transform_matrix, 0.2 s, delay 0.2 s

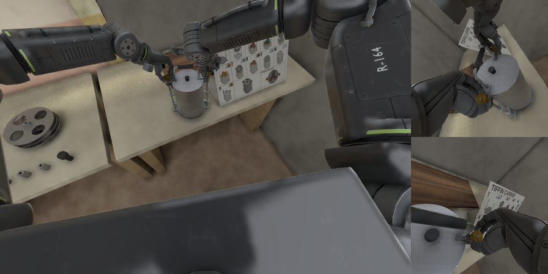R 594 -102 204, 0 0 -100, 82 -57 0, 18, tips 11 24 104, 20 55 105, 5 54 105, -8 34 49, -18 34 44. L 603 55 204, 0 0 -100, -65 76 0, 17, tips 14 -24 104, 20 -53 105, 5 -55 105, -8 -33 49, -18 -33 44. Base. Camera 117 -11 616, 45 -8 -89, -17 -98 0
right matrix: 0.572 0.820 0.003 0.594 0.820 -0.572 -0.002 -0.102 0.000 0.003 -1.000 0.204; gripper: 0.018; thumb: 0.011 0.024 0.104; index: 0.020 0.055 0.105; middle: 0.005 0.054 0.105; ring: -0.008 0.034 0.049; little: -0.018 0.034 0.044
left matrix: -0.756 -0.655 0.003 0.603 -0.655 0.756 -0.004 0.055 0.000 -0.005 -1.000 0.204; gripper: 0.017; thumb: 0.014 -0.024 0.104; index: 0.020 -0.053 0.105; middle: 0.005 -0.055 0.105; ring: -0.008 -0.033 0.049; little: -0.018 -0.033 0.044
base: 0.000 0.000 0.000

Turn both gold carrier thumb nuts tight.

right matrix: 0.574 0.819 0.000 0.595 0.819 -0.574 -0.004 -0.101 -0.003 0.003 -1.000 0.205; gripper: 0.025; thumb: 0.011 0.020 0.105; index: 0.020 0.059 0.105; middle: 0.005 0.058 0.106
left matrix: -0.757 -0.653 0.003 0.605 -0.653 0.757 -0.007 0.055 0.002 -0.007 -1.000 0.205; gripper: 0.024; thumb: 0.014 -0.020 0.105; index: 0.020 -0.058 0.105; middle: 0.005 -0.059 0.105; ring: -0.009 -0.033 0.049; little: -0.018 -0.033 0.045
